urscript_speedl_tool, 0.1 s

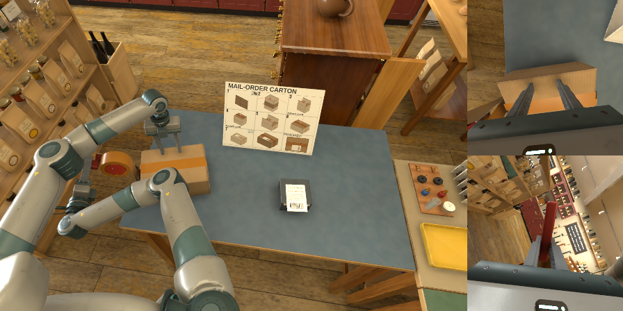R -564 833 552, -13 1 99, 49 -87 7, 22. L -278 901 648, 1 100 -8, 99 0 14, 60. Base. Camera 1029, -1 82 57, 100 2 0

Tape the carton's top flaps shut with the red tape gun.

speedl(in_tool([-0.013, 0.006, 0.001, -0.02, 0.02, 0.15]), a=5) # right
rq_move(232) # right
speedl(in_tool([0.000, 0.000, 0.000, 0.00, 0.00, 0.00]), a=5) # left
rq_move(135) # left
set_base([0.000, 0.000, 0.00])
